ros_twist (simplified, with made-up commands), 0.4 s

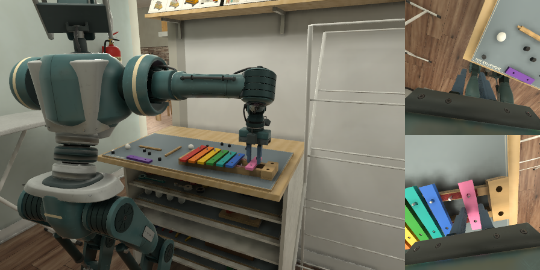R 299 -500 60, 0 0 -100, -18 -98 0, 27. L 318 202 129, 0 0 -100, 0 -100 0, 28. Base. Camera -698 -621 460, 91 30 -29, 30 -95 -2

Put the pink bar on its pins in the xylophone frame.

right_twist: {linear: {x: 0.000, y: 0.000, z: 0.001}, angular: {x: 0.00, y: -0.01, z: 0.00}}
right_gripper: {position: 0.037}
left_twist: {linear: {x: 0.000, y: 0.000, z: 0.000}, angular: {x: 0.00, y: 0.00, z: 0.00}}
left_gripper: {position: 0.028}
cmd_vel: {linear: {x: 0.000, y: 0.000}, angular: {z: 0.000}}
